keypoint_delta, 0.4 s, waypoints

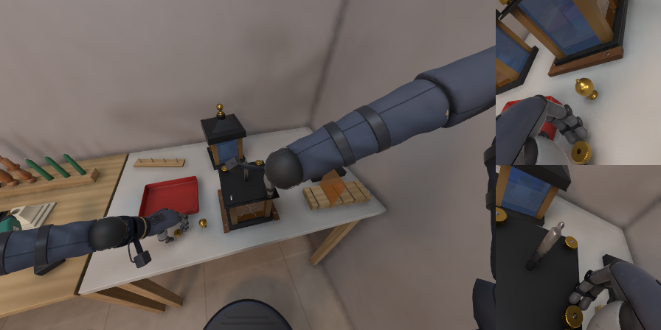R 69 409 313, 0 100 0, 18 0 98, 30, tips 15 24 124, 23 69 125, 6 69 125, -10 40 66, -21 39 59. L -242 573 245, 2 100 5, -63 5 -78, 34, tips 15 -22 124, 24 -71 125, 6 -71 125, -10 -40 66, -21 -39 59. Base. Head 0 45. Camera 589, 0 70 71, 100 0 0

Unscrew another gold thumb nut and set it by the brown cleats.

R498501500472500526533500474t499500500i500500500m500500500r500500500l499500499 L498503500499501496504500503t501500499i500500500m500500500l499500500 E500500
